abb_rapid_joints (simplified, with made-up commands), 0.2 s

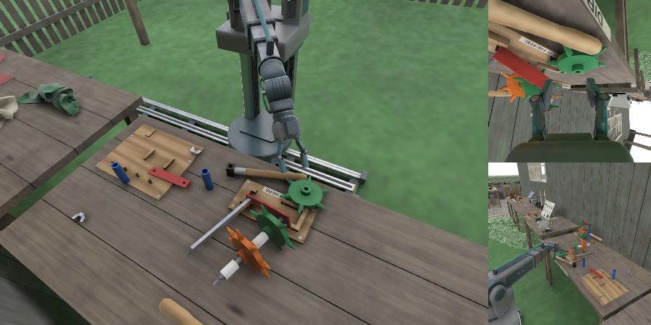R joints -38 83 67 73 7 -35 -17, 646 481 852, 55 51 -66, -74 67 -10, 58. Torso joints 583. Base. Camera 1124 645 1465, -53 -38 -76, -51 86 -7
MoveAbsJ [-37.7,83.2,67.4,72.8,6.9,-34.8,-16.8], v10, fine, tool0;
g_MoveTo 57.6;
Set_torso [583.3];
Set_base [0.0,0.0,0.0];

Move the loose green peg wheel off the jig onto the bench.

MoveAbsJ [-39.3,82.9,71.1,76.4,7.0,-34.0,-17.3], v100, fine, tool0;
